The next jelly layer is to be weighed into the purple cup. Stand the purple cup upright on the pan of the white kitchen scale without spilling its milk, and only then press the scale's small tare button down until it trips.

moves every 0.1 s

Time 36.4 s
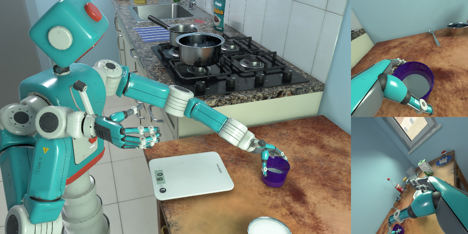C531 R488572368589493545545513412064t510492581i514569582m503570583r492570580l481569568e432619350 L570642416540577450421500439063t510516577i514424578m503428582r492428580l481432568e501611459

Lt500502498m500505501r500505501l500503502
Lr500506500l500504502
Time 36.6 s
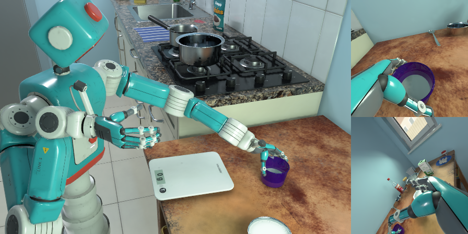C531 R488572368589493545545513412064t510492581i514569582m503570583r492570580l481569568e432619350 L570643416540577450421500439063t510517576i514424578m503431582r492432580l481434569e501611459

Lt500499501r500501500l500499500
Lt500492504i500504502m500503501
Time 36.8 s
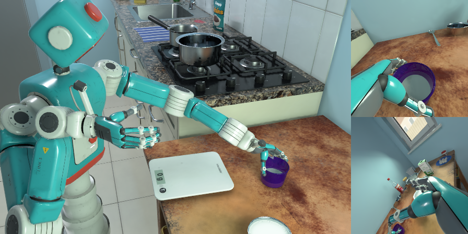C531 R488572368589493545545513412064t510492581i514569582m503570583r492570580l481569568e432619350 L570642416540577450421500439063t510518576i514423578m503432583r492434580l481436570e501611459

Lt500484506i500508503m500506500
Lt500481506i500510503m500508500r500502501
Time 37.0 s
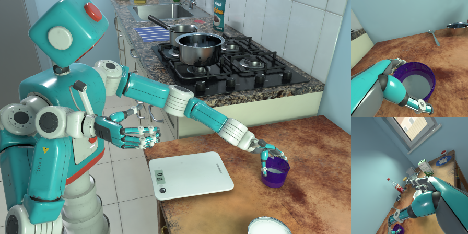C531 R488572368589493545545513412064t510492581i514569582m503570583r492570580l481569568e432619350 L570642416540577450421500439063t511513578i514427579m503431583r492432580l481435569e501611459

Lt500486504m500511500r500505501
Lt499488503m500513500r500508501
